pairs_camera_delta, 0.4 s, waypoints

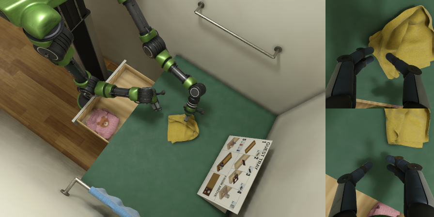R -29 -21 1371, 32 48 82, 15 83 -54, 30, tips 0 -24 146, 12 22 147, -12 23 147. L 161 41 1388, 1 35 94, -42 85 -31, 26, tips 0 22 145, 12 -21 146, -12 -21 147. Base. Camera 2170, 9 -33 -94

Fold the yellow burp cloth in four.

R: position x=+0 y=+0 z=+0 thumb thumb_x=+0 thumb_y=+0 thumb_z=+0 index index_x=+0 index_y=-1 index_z=+0 middle middle_x=+0 middle_y=+0 middle_z=+0 | L: position x=+0 y=-2 z=-8 rotation rx=-0.5 ry=+0.5 rz=-0.2 grip=+1 thumb thumb_x=+0 thumb_y=+0 thumb_z=+0 index index_x=+0 index_y=+0 index_z=+0 middle middle_x=+0 middle_y=-1 middle_z=+0 | base forward=+0 left=+0 turn_left=+0.0
